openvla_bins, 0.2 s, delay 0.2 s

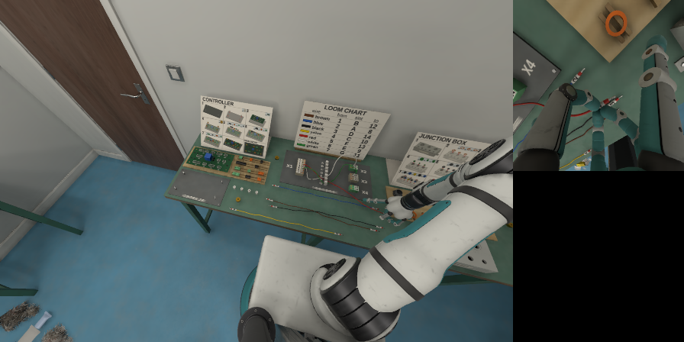R 611 208 884, -1 51 86, -44 77 -46, 5, tips 0 -10 133, 100 -33 140, 6 9 133, -6 8 134, -101 -33 139. Base. Camera 1761, 0 -55 -83

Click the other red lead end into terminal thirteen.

120 119 131 129 100 88 0 128 128 128 128 128 128 128 128 128 128 128 128 128 128 128 128 128 128
